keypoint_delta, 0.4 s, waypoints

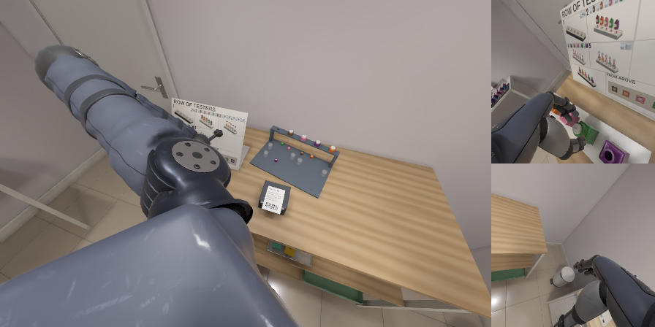R 469 199 -326, 0 100 0, 89 0 46, 96, tips 15 -12 123, 21 106 124, 4 106 125, -13 107 122, -28 104 102. L -222 583 478, 0 100 0, 75 0 -66, 35, tips 17 -22 124, 24 -73 126, 5 -71 125, -10 -41 59, -22 -41 53. Base. Head 63 51. Camera 725, 0 77 63, 100 0 0

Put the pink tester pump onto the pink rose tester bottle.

R500500500 L634481550496501488505501509t498501500i499500500m501498500r500501507l501501505 B500500500 E499500
